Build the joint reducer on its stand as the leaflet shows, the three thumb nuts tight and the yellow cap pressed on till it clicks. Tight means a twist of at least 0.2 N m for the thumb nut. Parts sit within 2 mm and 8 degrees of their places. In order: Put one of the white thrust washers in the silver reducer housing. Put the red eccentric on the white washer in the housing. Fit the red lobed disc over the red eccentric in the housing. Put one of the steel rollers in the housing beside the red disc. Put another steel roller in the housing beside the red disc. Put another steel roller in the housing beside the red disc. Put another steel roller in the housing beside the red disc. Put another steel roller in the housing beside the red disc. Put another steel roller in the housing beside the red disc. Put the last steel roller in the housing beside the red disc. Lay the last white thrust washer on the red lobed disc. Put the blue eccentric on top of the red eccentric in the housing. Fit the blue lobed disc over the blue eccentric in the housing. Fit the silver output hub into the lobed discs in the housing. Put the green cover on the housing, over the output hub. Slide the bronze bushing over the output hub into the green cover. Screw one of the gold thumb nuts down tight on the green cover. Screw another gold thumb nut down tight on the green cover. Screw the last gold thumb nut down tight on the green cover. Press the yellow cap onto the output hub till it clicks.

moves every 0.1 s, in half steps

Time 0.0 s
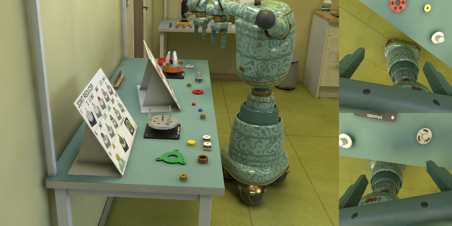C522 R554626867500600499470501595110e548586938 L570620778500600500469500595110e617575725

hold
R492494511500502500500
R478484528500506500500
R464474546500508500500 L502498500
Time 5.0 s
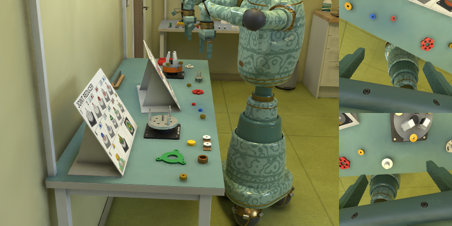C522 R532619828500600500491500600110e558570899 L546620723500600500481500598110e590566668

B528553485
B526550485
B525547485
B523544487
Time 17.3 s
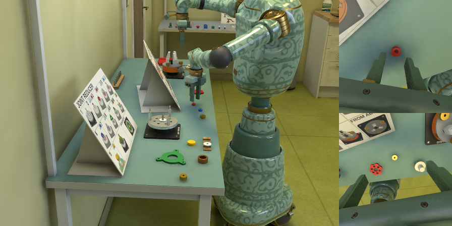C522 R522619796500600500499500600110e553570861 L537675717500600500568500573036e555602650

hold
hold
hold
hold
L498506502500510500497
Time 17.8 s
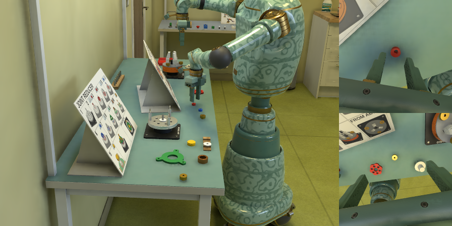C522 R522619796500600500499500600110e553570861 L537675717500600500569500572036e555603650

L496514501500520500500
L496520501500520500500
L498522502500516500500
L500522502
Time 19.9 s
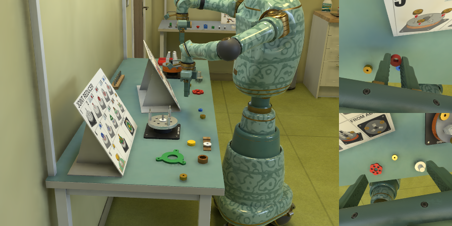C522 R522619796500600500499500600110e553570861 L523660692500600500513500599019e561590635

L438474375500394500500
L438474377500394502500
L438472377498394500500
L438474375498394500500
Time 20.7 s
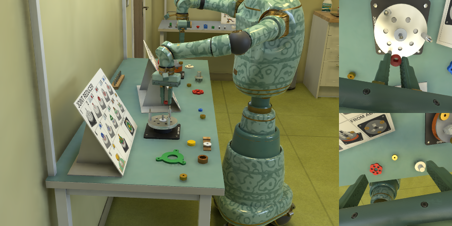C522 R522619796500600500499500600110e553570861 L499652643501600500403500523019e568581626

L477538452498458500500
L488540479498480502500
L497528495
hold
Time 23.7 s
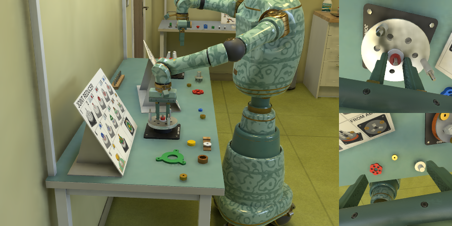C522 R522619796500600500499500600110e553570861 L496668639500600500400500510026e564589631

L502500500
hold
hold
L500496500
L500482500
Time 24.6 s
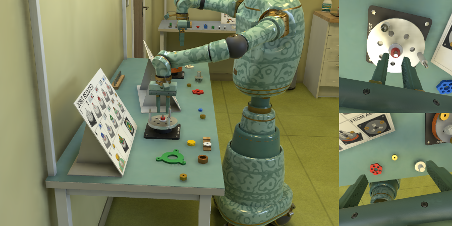C522 R522619796500600500499500600110e553570861 L497659638500600500400500510025e566585628

L500472500
hold
hold
hold
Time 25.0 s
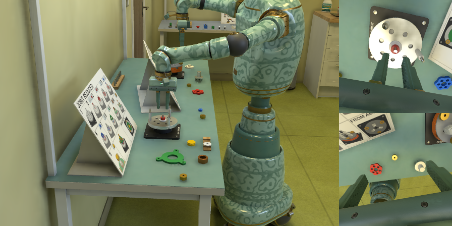C522 R522619796500600500499500600110e553570861 L496655638500600500400500510025e566584628

L504498503500502500540
L513488517500512500540
L526478534500526500540
L548480565500548500519
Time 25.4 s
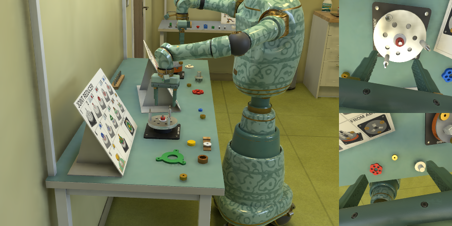C522 R522619796500600500499500600110e553570861 L500653644500600500403500523074e568582626

L565488589500566500500e523486478
L576494606500578500500
L579496613500582500500
L578498614500582498500
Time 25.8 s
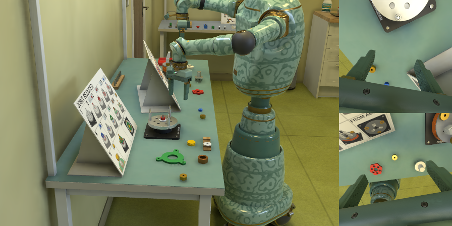C522 R522619796500600500499500600110e553570861 L515651666499600499430500572074e572581623

L573500618500582498500
L566500622500582498500
L560500625500580498500
L554500630502576498500
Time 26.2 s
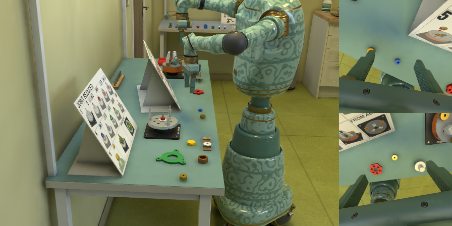C522 R522619796500600500499500600110e553570861 L529652692500600499483501598074e565583629

L547502628502570498500
L542506629500562500500
L538512633500552500500
L535516634502540500500
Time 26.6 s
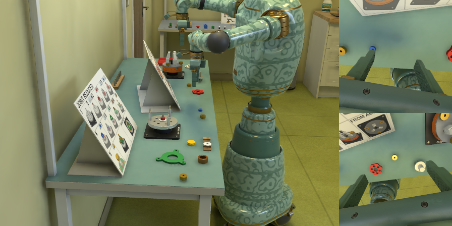C522 R522619796500600500499500600110e553570861 L537654720500600499525501597074e551586647

L532520629502528498500e458530614
L530526629502520498500e469534620
L528530630502516500500e480534627
L525538626502512500500e493536621
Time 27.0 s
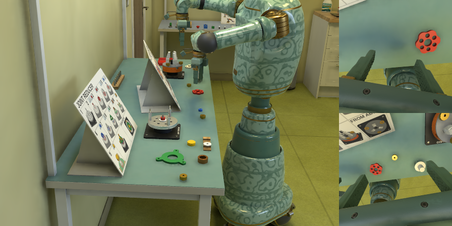C522 R522619796500600500499500600110e553570861 L543660748500600499540500592074e544592673

L523548615502508500500e507546614
L518558588502506500500e516548587
L512560560e520546559
L504550531502502502500
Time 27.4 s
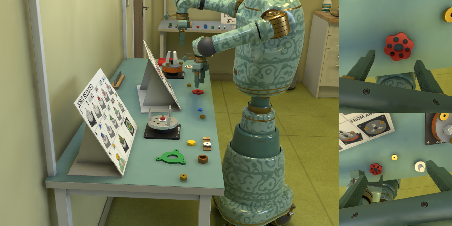C522 R522619796500600500499500600110e553570861 L546672765501600499544500590074e546601693

L502536511
L500520502
hold
hold
hold
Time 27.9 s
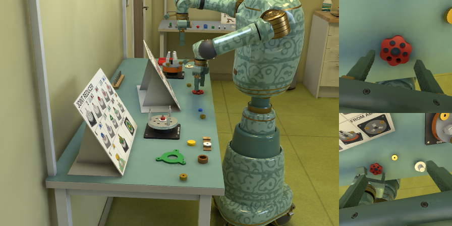C522 R522619796500600500499500600110e553570861 L546675765500600500544500590074e548605695

hold
hold
L500498498
hold
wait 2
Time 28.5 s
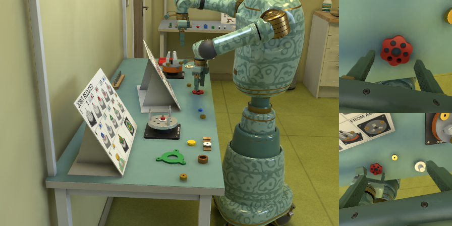C522 R522619796500600500499500600110e553570861 L546675765500600500544500590074e548604695

L496514501
L491528504
L493532503
L498524502
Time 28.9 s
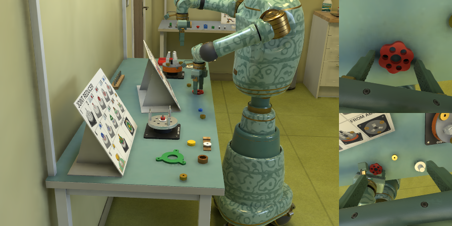C522 R522619796500600500499500600110e553570861 L545680766500600499544500590074e549607696

L500512500
hold
hold
hold
L500500500500500500460
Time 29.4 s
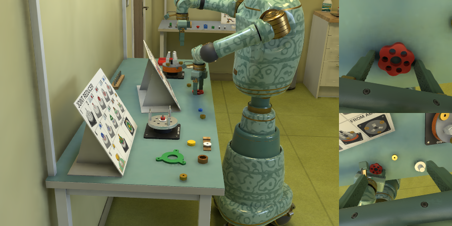C522 R522619796500600500499500600110e553570861 L545681766500600500544500590074e550608696

L500500500500500500460
L502498500500500500460
L500498500500500500490
L500486498502500500490
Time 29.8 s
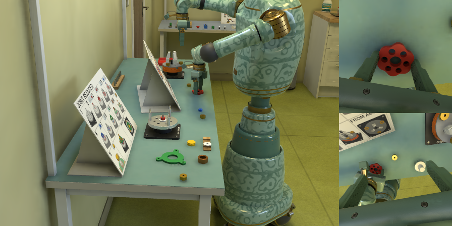C522 R522619796500600500499500600110e553570861 L545681766500600500544500590060e550608696

L501464494502500500490
L497436477500498500500
L492414451
L488412420498496498500
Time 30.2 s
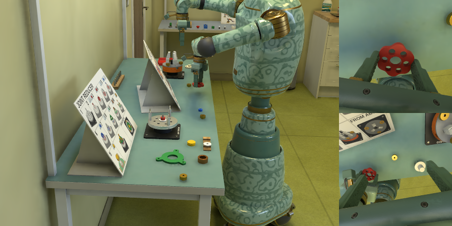C522 R522619796500600500499500600110e553570861 L544667759499600501543499590060e546601689

L486426391498492498500
L484444374498490500500
L481454367498490500500
L477462366498490498500e529468373
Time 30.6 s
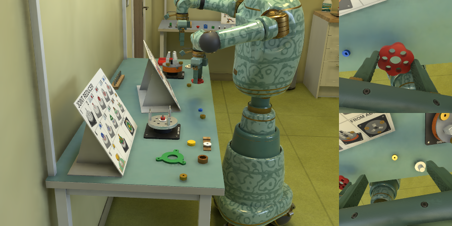C522 R522619796500600500499500600110e553570861 L540655733500600501537499593060e545589664

L475466366498490498500e542476378
L469472367496490499500e553480384
L463478365496488499500e558478398
L454488368498488500500e562484409
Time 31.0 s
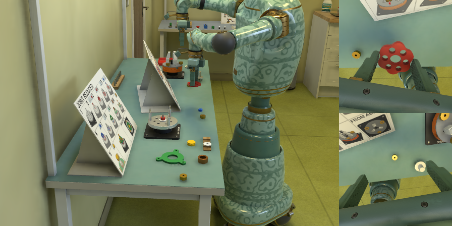C522 R522619796500600500499500600110e553570861 L533650705500600500529500596060e556585640

L447494372498488500500e561492425
L441498373498486500500
L435500374498486500500
L432502375498488500500
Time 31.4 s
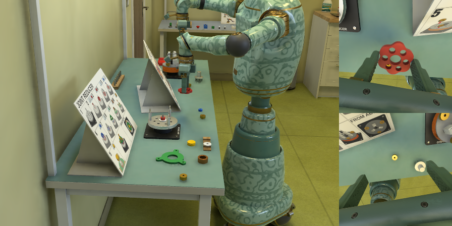C522 R522619796500600500499500600110e553570861 L520649678501600500520499598060e568584627

L429500379498488502500
L429500379498488502500
L429500381500488502500
L431502390500490502500
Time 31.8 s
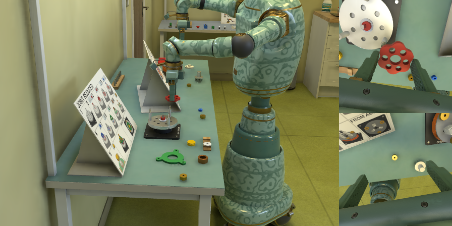C522 R522619796500600500499500600110e553570861 L505649652501600501512499599060e571584624

L439504401498490502500
L454518425
L471540453498496502500
L486550477
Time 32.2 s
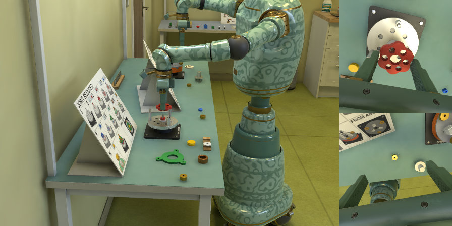C522 R522619796500600500499500600110e553570861 L497655638502600500507500600060e567587628

L495544493
L500528500
L500512502
hold
